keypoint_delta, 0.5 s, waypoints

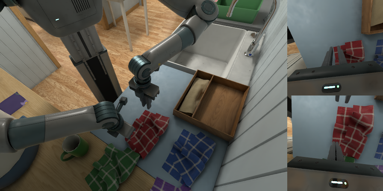R -140 643 255, 9 98 15, 83 1 -56, 2. L -51 618 389, 0 100 0, 83 0 -56, 19. Base. Camera 669, -9 81 59, 99 11 0

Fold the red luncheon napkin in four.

R500500500496500502504500497 L490524484498499502506500497 B500500500
